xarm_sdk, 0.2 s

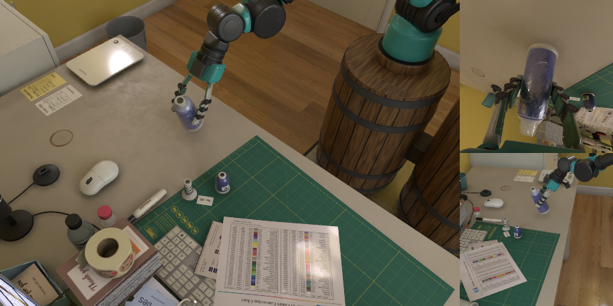R 485 738 100, 6 54 -84, -98 -14 -17, 57. Camera -102 1187 834, 43 -45 -78, -73 -69 0
arm.set_servo_cartesian([484.8, 738.3, 99.6, -168.8, 31.3, -75.8])
arm.set_gripper_position(418)

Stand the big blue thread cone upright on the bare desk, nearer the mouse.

arm.set_servo_cartesian([489.9, 748.8, 99.9, -171.4, 39.4, -81.3])
arm.set_gripper_position(390)
